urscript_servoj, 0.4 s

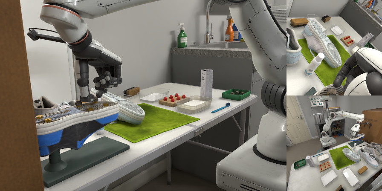R joints -53 26 77 -75 123 82, 493 350 857, 1 -4 -100, 33 -94 4, 9, tips 25 45 155, 25 89 157, 9 62 105, -14 57 94, -31 56 84. Torso joints 282. Base. Camera -164 844 1072, 66 -71 -24, -73 -68 -3
servoj([-0.9171, 0.4596, 1.3479, -1.3053, 2.1419, 1.4396])
rq_move(239)
set_thumb([0.025, 0.045, 0.155])
set_index([0.025, 0.089, 0.157])
set_middle([0.009, 0.062, 0.105])
set_ring([-0.014, 0.057, 0.094])
set_little([-0.031, 0.056, 0.084])
set_torso([0.282])
set_base([0.000, 0.000, 0.0000])

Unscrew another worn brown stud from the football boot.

servoj([-0.9168, 0.4618, 1.3450, -1.3063, 2.1430, 1.4391])
rq_move(253)
set_thumb([0.025, 0.050, 0.154])
set_index([0.026, 0.084, 0.157])
set_middle([0.009, 0.062, 0.106])
set_ring([-0.014, 0.057, 0.093])
set_little([-0.030, 0.056, 0.084])
set_base([0.000, 0.000, -0.0001])
